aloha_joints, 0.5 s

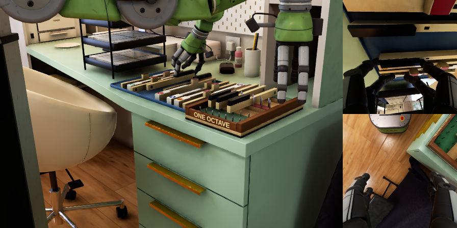R joints -32 29 41 39 127 139 68, 554 94 176, 0 0 -100, 0 100 0, 126, tips 18 -74 147, 18 74 147, -18 74 147, -18 -74 147. L joints 61 24 34 30 7 -109 25, 231 716 48, -42 20 -88, -60 -79 11, 82, tips 18 48 147, 18 -50 147, -18 -18 143, -18 17 142. Torso joints 680. Base. Camera 472 -701 407, -19 92 -35, 98 19 -3
[1.070, 0.414, 0.587, 0.526, 0.124, -1.897, 0.443, 0.65, 0.018, 0.048, 0.147, 0.018, -0.050, 0.147, -0.018, -0.018, 0.143, -0.018, 0.017, 0.142, -0.550, 0.513, 0.707, 0.676, 2.209, 2.431, 1.189, 1.00, 0.018, -0.074, 0.147, 0.018, 0.074, 0.147, -0.018, 0.074, 0.147, -0.018, -0.074, 0.147, 0.680, 0.000, 0.000, 0.000]

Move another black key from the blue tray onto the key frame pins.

[1.011, 0.218, 0.796, 0.770, 0.269, -2.139, 0.332, 0.55, 0.018, 0.041, 0.146, 0.018, -0.039, 0.147, -0.018, -0.040, 0.146, -0.018, 0.039, 0.146, -0.550, 0.512, 0.697, 0.681, 2.218, 2.420, 1.196, 1.00, 0.018, -0.074, 0.147, 0.018, 0.074, 0.147, -0.018, 0.074, 0.147, -0.018, -0.074, 0.147, 0.684, 0.000, 0.000, 0.000]
